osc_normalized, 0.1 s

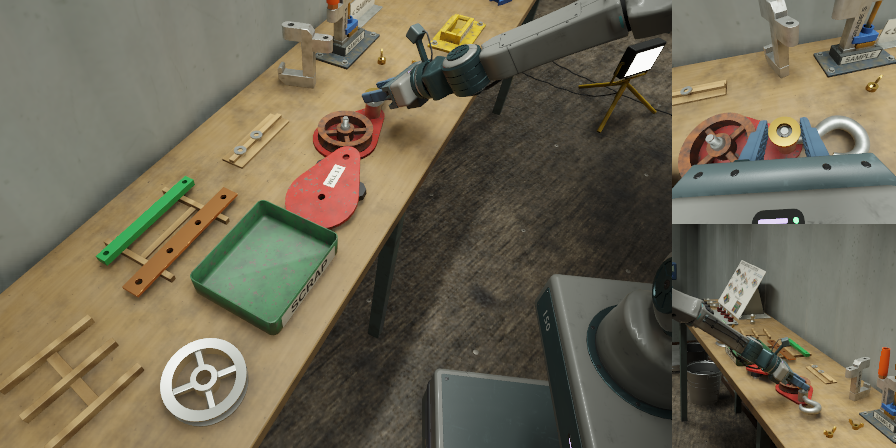R 473 -524 67, 69 -45 -56, -54 -84 1, 41. Camera 465 313 639, 7 -63 -77, -99 -12 1

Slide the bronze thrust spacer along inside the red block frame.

[-0.001, -0.001, -0.026, 0.000, 0.000, 0.000, 0.98]
